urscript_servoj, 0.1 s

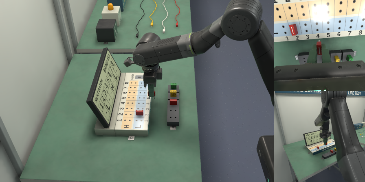R joints 20 45 68 0 67 -17, 583 -263 95, 0 0 -100, -5 -100 0, 11. Torso joints 385. Base. Camera 544 747 947, 7 -77 -64, -100 -4 -7
servoj([0.3537, 0.7852, 1.1847, -0.0024, 1.1734, -0.3040])
rq_move(230)
set_torso([0.385])
set_base([0.000, 0.000, 0.0000])

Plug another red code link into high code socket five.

servoj([0.3551, 0.8993, 0.9772, -0.0022, 1.2610, -0.3060])
rq_move(255)
